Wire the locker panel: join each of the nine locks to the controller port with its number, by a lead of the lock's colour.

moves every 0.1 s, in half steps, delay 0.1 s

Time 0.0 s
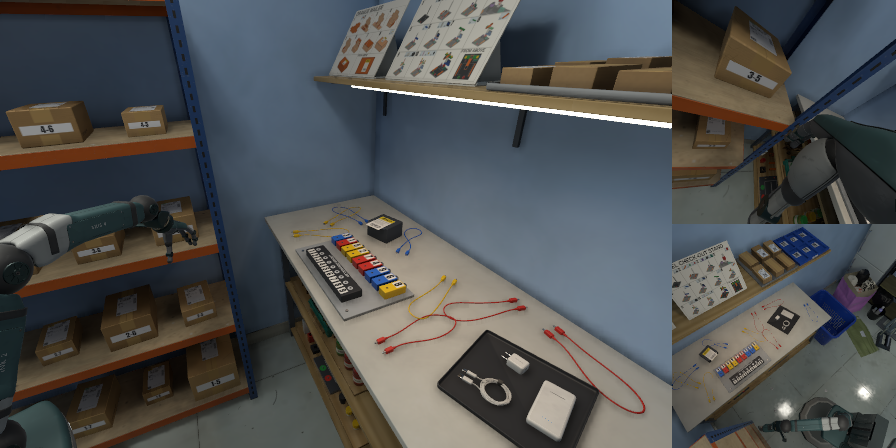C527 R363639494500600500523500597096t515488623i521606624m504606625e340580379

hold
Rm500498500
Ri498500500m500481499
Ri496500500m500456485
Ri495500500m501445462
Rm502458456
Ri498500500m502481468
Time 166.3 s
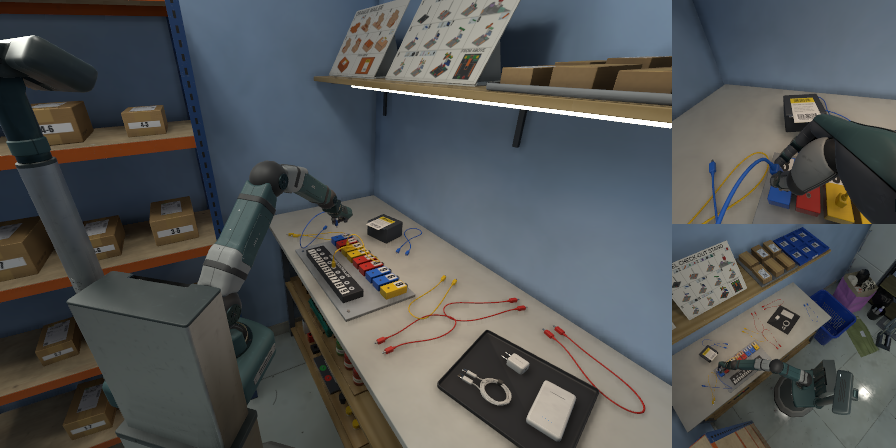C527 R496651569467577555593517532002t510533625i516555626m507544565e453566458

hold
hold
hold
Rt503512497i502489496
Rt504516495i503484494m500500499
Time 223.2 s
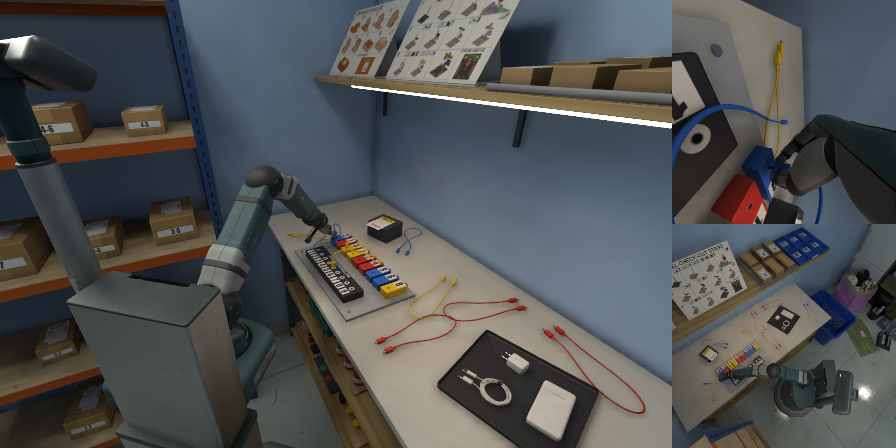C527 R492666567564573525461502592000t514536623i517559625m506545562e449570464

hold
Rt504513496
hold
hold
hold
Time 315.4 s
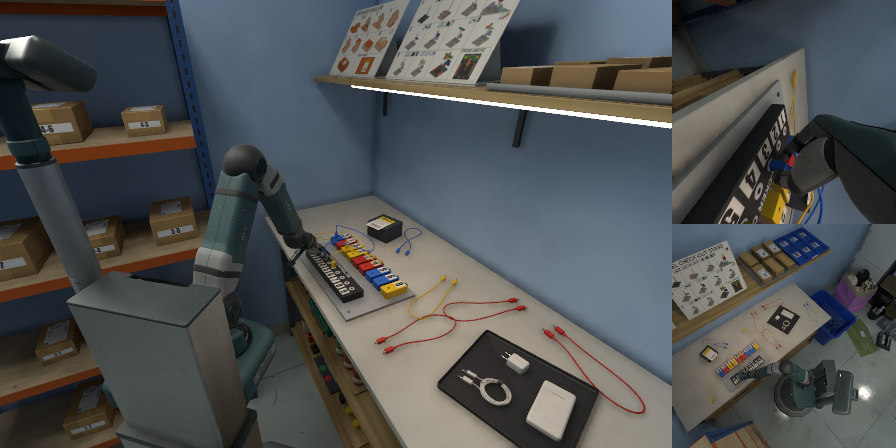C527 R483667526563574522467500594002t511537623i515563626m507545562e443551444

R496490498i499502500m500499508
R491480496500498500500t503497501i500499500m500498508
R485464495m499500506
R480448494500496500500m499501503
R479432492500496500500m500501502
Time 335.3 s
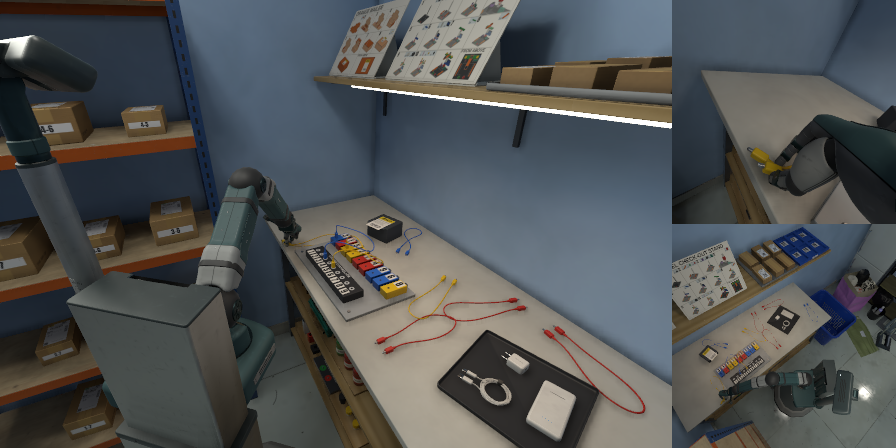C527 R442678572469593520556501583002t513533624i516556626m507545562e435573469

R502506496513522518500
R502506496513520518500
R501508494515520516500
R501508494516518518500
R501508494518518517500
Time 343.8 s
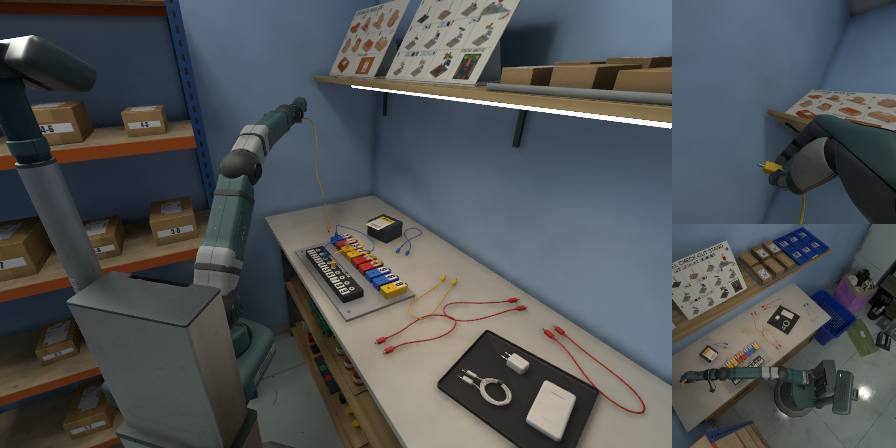C527 R459549598500562578533426559002t513534625i516557626m506545563e437558454

R447540503489492502500t502514495i502488496
R468540501489496502500t501512497i502490497
R484534501492498503500t501508497i501491497
R493526500494498502500
R497516499496500500500
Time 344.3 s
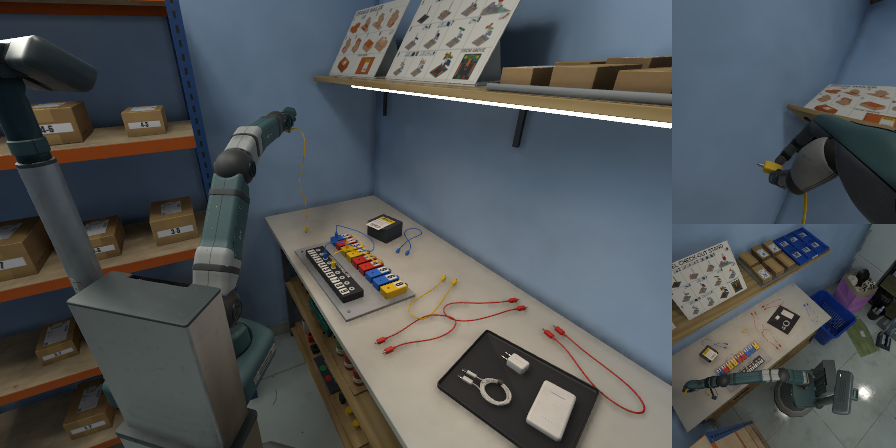C527 R449558598494568573532432566002t514534624i516557626m506545563e434556454

R499508498t501509498
hold
hold
hold
hold
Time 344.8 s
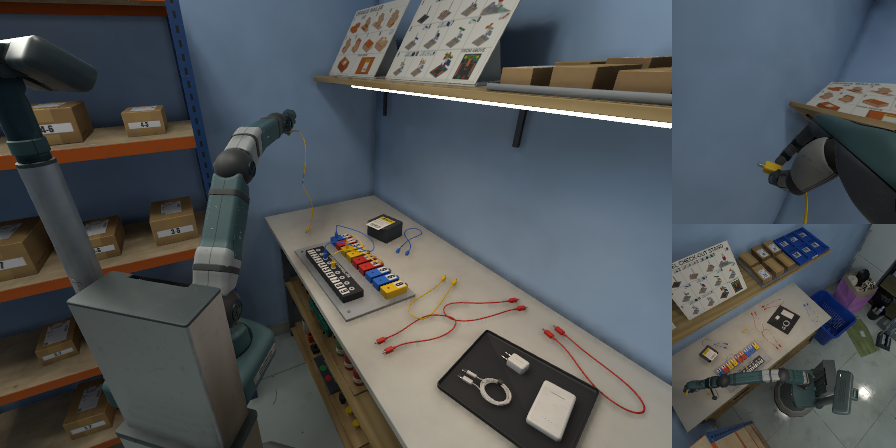C527 R449560598494569572532432567002t514534625i516557626m506545563e434556453

hold
hold
hold
hold
hold
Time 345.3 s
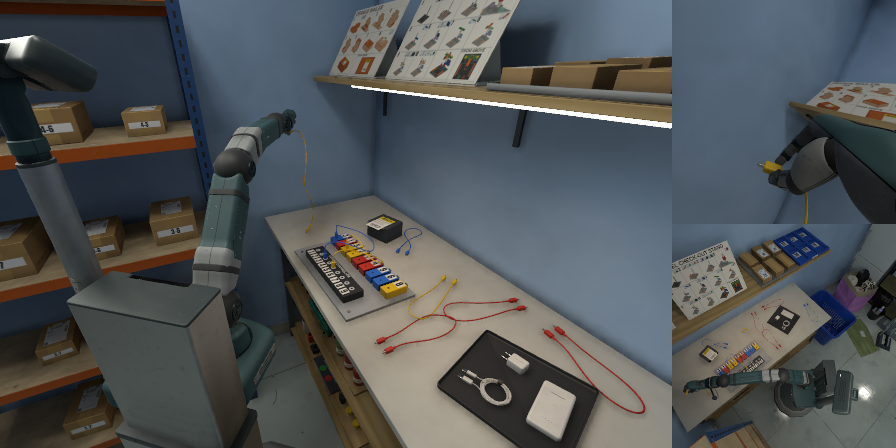C527 R449560598494569572532433567002t514534625i516557626m506545563e434556453

hold
hold
hold
hold
hold
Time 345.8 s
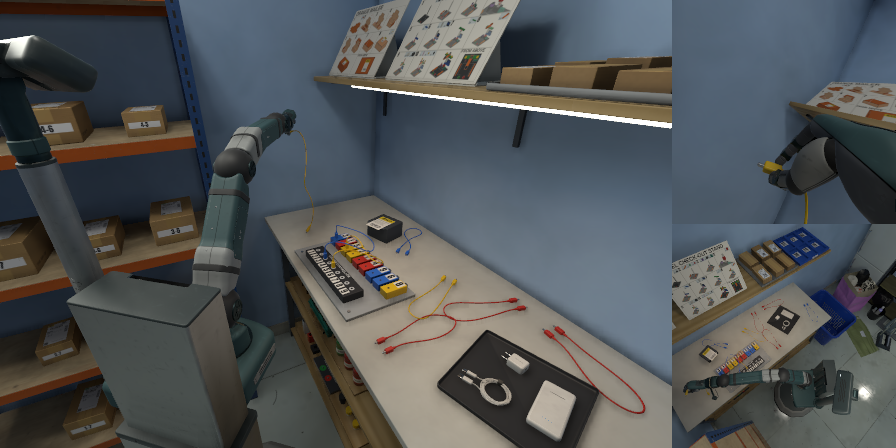C527 R449560598494569572532433567002t514534625i516557626m506545563e434556453

hold
R502504496499500498500
R504508491
R509516480498500497500
R513528473497502492500
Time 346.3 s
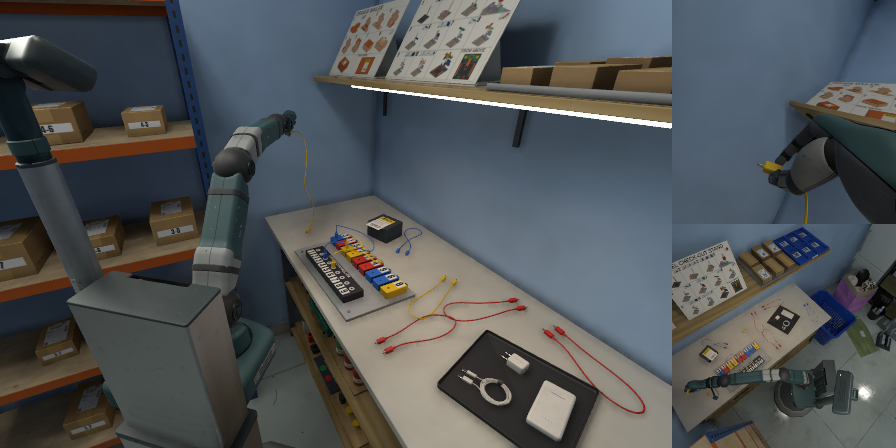C527 R450561596495569572531433567002t514534625i516557626m506545563e434556452

R521536463496502490500
R528546454493502488500
R534554445493504485500
R543560440492504484500t500510497
R549562439489506483500t501512497i502490497
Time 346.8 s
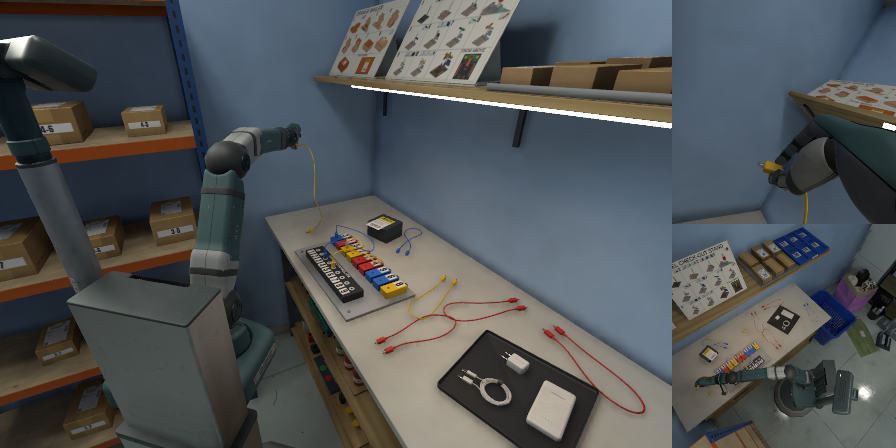C527 R457574584505572569525432569002t514534625i516557626m506545563e434549442

R552564436489506483500t501514496i502488496
R556564439490506485500t501515495i502486495
R557564440490508485500t501516494i502484494
R560564441489508483500t502517494i503483494
R560562441489508483500t501512496i502487496
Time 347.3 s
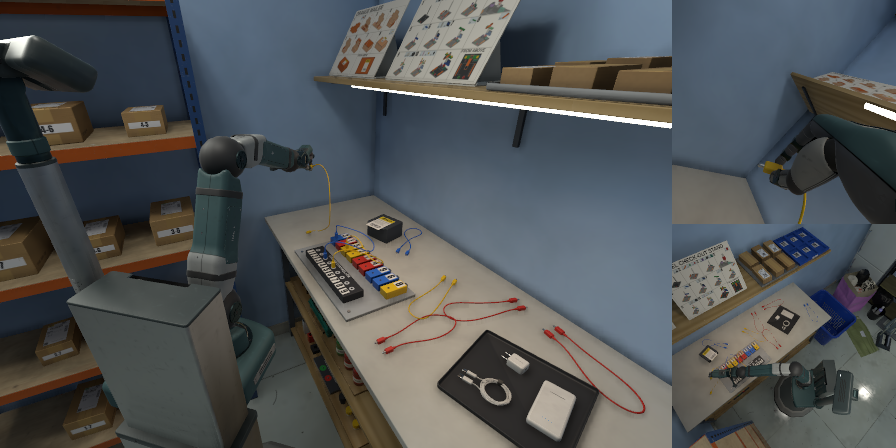C527 R472591567521576562519435573001t513535624i516557626m506545563e435544432

R562562444488508484500t502510497i502489496
R565566450488508484500t502509498i502491497m500500499
R569568459488508484500t502508498
R572568464488508484500i501492497m501500500
R575570472486508485500t501509497
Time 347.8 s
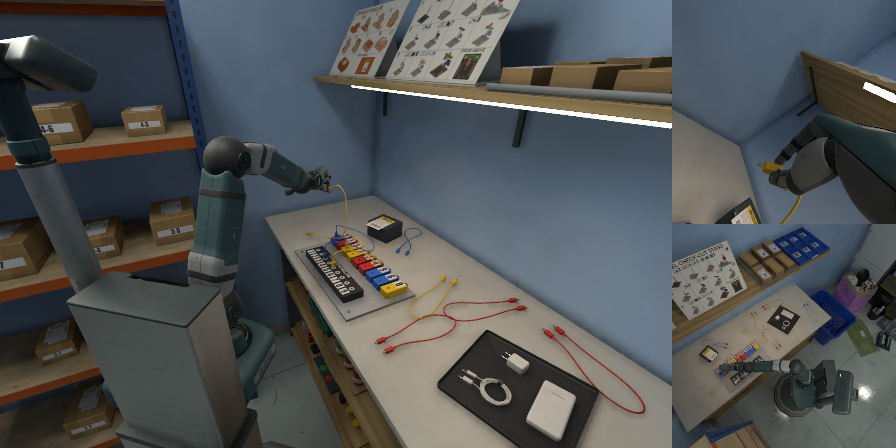C527 R490609553537577552515440579002t513534625i517557626m506545562e438544430

R577568480487508487500
R580570488487508487500
R580570492486506485500t501510497
R579570495486506485500i502491497
R579568495487506487500t501511497i502489497
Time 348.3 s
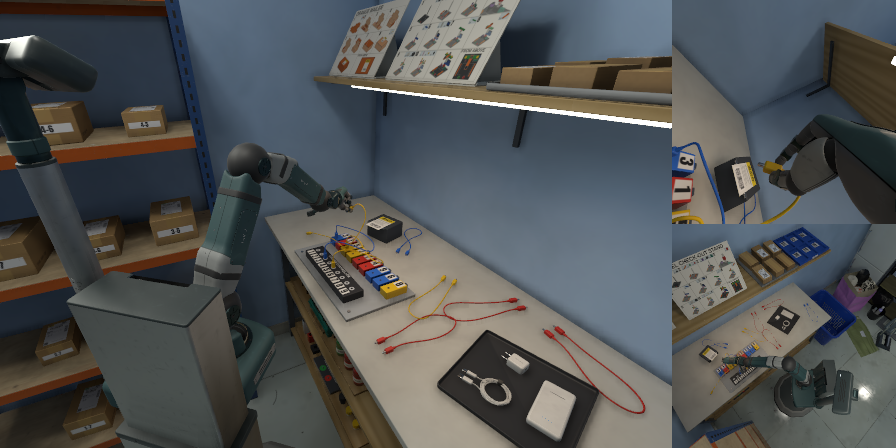C527 R511629549550578539513449585002t513534624i516557626m507545563e447550439

R579568495487504487500t502513496i502488496
R576568493486504485500t502515495i502487495
R556556484482500483500t502516495i502485494
R526536474478494481500t502518494i502484494
R478504464478488481500t502515495i502486495
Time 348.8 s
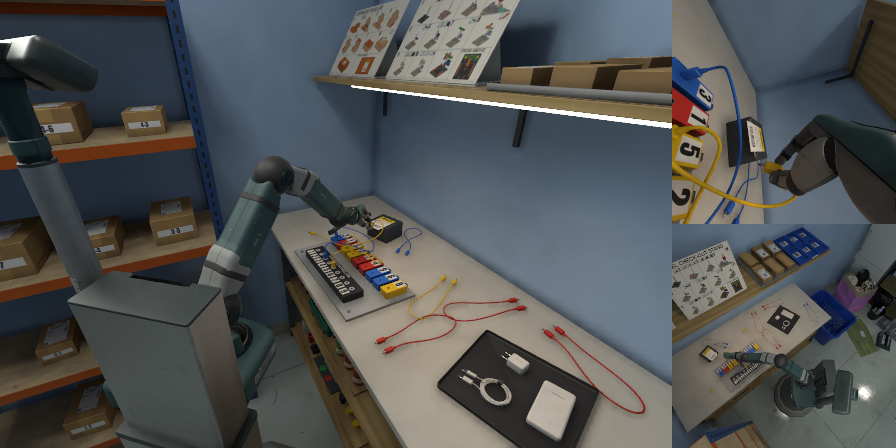C527 R529646546561575527508461592001t513534624i516557626m507545563e458560448

R435482461479484482500t502510497i502491497
R423488461483482485500
R435506468484484486500t502511497i501490497
R457524480487488491500t502512496i501488496
R474534488492492495500t502514496i501486495
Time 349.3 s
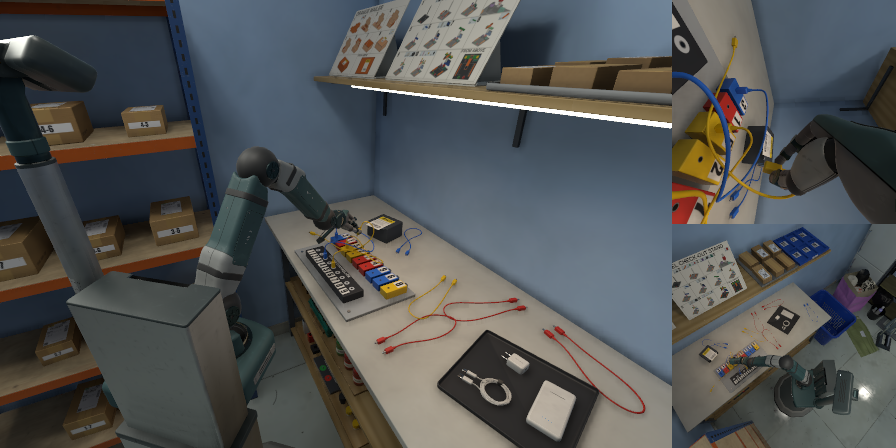C527 R515645537569569524489477597002t513535624i517557626m507545563e451553442

R485530495496496498500t502509498i501491497
R494520499497498499500
hold
Ri501492497
hold
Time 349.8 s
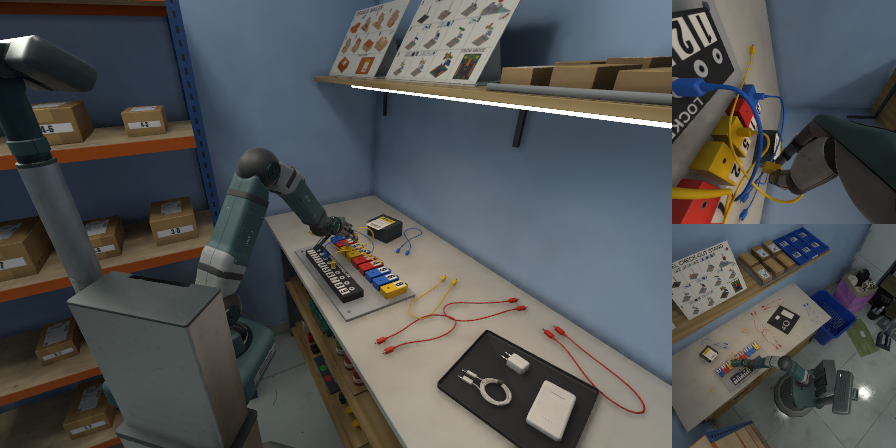C527 R512651535569568524486480597002t513534625i516557626m507545563e451554443

R499500498
hold
R500500500
hold
R500510500
R497520499
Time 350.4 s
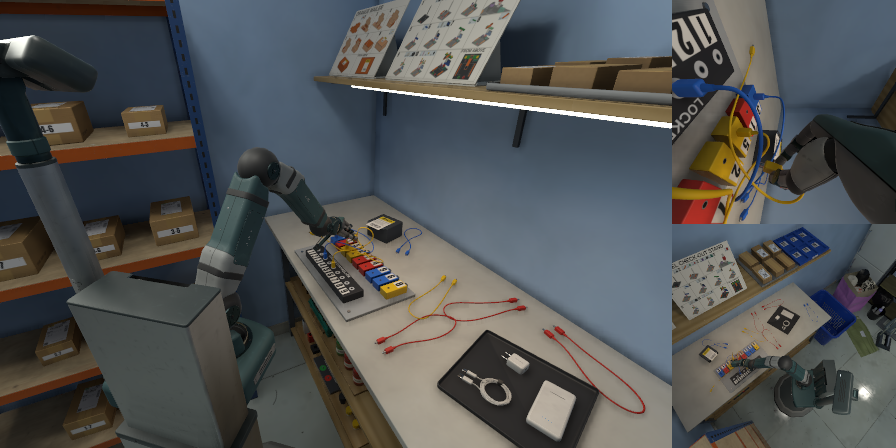C527 R512651535569568524486480597002t513534625i516557626m507545563e451554443

R497534499499498498500
R499542498t501508498i501492498m499500501
R500536500
R500526500498500501500
R499512498
